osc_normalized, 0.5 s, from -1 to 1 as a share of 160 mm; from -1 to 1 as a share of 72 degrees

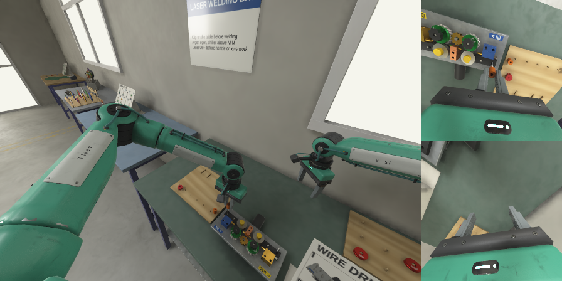R 647 -247 191, 0 0 -100, 93 37 0, 78. L 525 50 132, -1 0 -100, 38 92 -1, 16. Base. Camera 143 22 689, 81 22 -55, 26 -96 0

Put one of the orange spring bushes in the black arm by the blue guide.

[0.000, 0.000, 0.000, 0.000, 0.000, 0.000, -0.42, -0.006, 0.009, -0.061, 0.000, 0.000, 0.000, 0.85, 0.000, 0.000, 0.000]
